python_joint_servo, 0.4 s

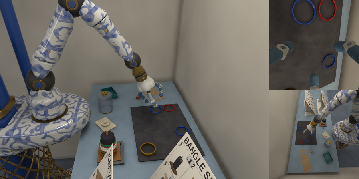R joints -10 25 -3 119 6 10 33, 559 64 131, 43 5 -90, 78 -52 34, 77, tips 0 -47 147, 41 23 147, -40 23 147. Torso joints 532. Base. Camera 395 -754 673, 7 86 -50, 100 -9 -2
arm.servo_j([-0.177, 0.445, -0.055, 2.079, 0.102, 0.172, 0.570])
arm.gripper.move(0.077)
arm.move_thumb(0.000, -0.047, 0.147)
arm.move_index(0.041, 0.023, 0.147)
arm.move_middle(-0.040, 0.023, 0.147)
torso.move(0.532)
base.move(0.000, 0.000, 0.000)

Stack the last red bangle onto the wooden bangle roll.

arm.servo_j([-0.259, 0.716, -0.064, 1.591, 0.064, 0.583, 0.744])
arm.gripper.move(0.078)
arm.move_index(0.041, 0.024, 0.147)
